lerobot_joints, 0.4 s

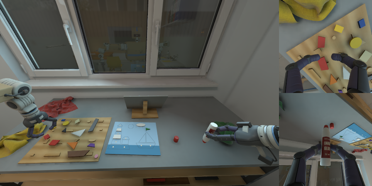R joints 112 65 -103 128 -47 -6 21, 440 -217 193, 50 48 -72, -68 73 1, 19, tips 0 -17 146, 0 18 146. L joints 119 71 -137 63 -74 17 -112, 321 645 55, 1 -1 -100, 98 -21 1, 27, tips 0 22 130, 0 -21 130. Torso joints 417. Base. Head 14 31. Camera 116 24 549, 83 21 -52, 25 -97 0
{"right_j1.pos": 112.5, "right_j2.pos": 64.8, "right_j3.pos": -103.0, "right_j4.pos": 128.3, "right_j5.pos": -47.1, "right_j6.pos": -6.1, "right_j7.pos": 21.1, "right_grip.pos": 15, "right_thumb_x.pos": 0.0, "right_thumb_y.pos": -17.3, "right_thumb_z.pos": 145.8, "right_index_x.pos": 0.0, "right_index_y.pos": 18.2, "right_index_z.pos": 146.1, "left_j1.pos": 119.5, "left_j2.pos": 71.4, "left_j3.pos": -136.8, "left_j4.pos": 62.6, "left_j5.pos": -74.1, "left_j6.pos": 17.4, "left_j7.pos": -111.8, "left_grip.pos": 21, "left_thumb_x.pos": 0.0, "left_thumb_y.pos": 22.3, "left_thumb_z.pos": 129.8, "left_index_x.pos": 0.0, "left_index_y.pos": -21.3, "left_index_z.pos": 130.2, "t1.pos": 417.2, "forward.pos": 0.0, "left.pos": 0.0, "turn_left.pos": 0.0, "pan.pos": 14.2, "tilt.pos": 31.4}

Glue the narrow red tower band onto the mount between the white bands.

{"right_j1.pos": 112.6, "right_j2.pos": 64.8, "right_j3.pos": -102.9, "right_j4.pos": 128.3, "right_j5.pos": -47.2, "right_j6.pos": -6.0, "right_j7.pos": 21.3, "right_grip.pos": 3, "right_thumb_x.pos": 0.0, "right_thumb_y.pos": 4.8, "right_thumb_z.pos": 135.6, "right_index_x.pos": 0.0, "right_index_y.pos": -12.8, "right_index_z.pos": 131.1, "left_j1.pos": 114.0, "left_j2.pos": 69.3, "left_j3.pos": -135.3, "left_j4.pos": 51.4, "left_j5.pos": -74.0, "left_j6.pos": 21.4, "left_j7.pos": -128.1, "left_grip.pos": 21, "left_thumb_x.pos": 0.0, "left_thumb_y.pos": 22.2, "left_thumb_z.pos": 129.7, "left_index_x.pos": 0.0, "left_index_y.pos": -21.5, "left_index_z.pos": 130.3, "t1.pos": 416.7, "forward.pos": 0.0, "left.pos": 0.0, "turn_left.pos": 0.0, "pan.pos": 14.2, "tilt.pos": 31.4}
